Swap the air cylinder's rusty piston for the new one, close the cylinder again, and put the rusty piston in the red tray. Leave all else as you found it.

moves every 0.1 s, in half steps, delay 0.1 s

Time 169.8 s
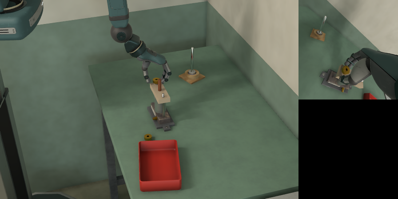C534 R499737639500600500600500504034t515521625i524571625m507570625e456597633

Rt500505499i499497500m500496499
Rt499503500i500496500m500496500
Ri500496500m500496500
Rt500503500i500496500m500496500
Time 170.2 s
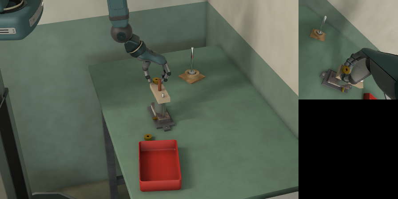C534 R499737639500600500600500504024t515527624i524566625m507566625e456597633

Rt500503500i500496500m500496500
Rt500501500i500499500m499500500
Rt501506499i500498499m500498499
Rt501513497i499495498m500495498
Rt501515496i499493498m500493498
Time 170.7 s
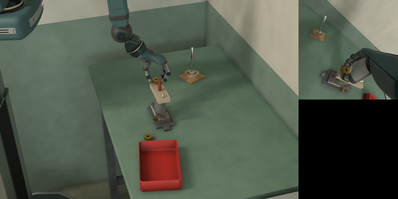C534 R499737639500600500600500505022t515528624i524565625m506565625e456597633

hold
Rt501514496i499492498m499493497
hold
hold
